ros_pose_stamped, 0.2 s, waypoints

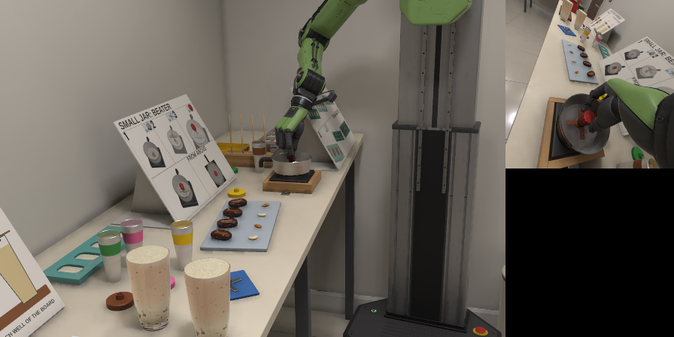R 281 -348 94, 0 0 -100, 93 -36 0, 3, tips -1 34 125, 30 61 125, 7 44 70, -10 41 62. Base. Camera 1714 226 510, -86 -42 -28, -43 90 -5
pose: {position: {x: 0.2808, y: -0.3481, z: 0.0940}, orientation: {x: -0.823, y: -0.567, z: 0.000, w: 0.001}}
gripper: {position: 0.0031}
thumb: {thumb_x: -0.0008, thumb_y: 0.0344, thumb_z: 0.1248}
index: {index_x: 0.0301, index_y: 0.0609, index_z: 0.1253}
middle: {middle_x: 0.0067, middle_y: 0.0443, middle_z: 0.0696}
ring: {ring_x: -0.0099, ring_y: 0.0414, ring_z: 0.0621}
base: {forward: 0.0000, left: 0.0000, turn_left: 0.000}

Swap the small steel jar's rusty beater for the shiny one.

pose: {position: {x: 0.2818, y: -0.3486, z: 0.0932}, orientation: {x: -0.823, y: -0.568, z: -0.001, w: 0.001}}
gripper: {position: 0.0074}
thumb: {thumb_x: -0.0008, thumb_y: 0.0314, thumb_z: 0.1248}
index: {index_x: 0.0311, index_y: 0.0659, index_z: 0.1253}
middle: {middle_x: 0.0066, middle_y: 0.0444, middle_z: 0.0691}
ring: {ring_x: -0.0099, ring_y: 0.0414, ring_z: 0.0622}
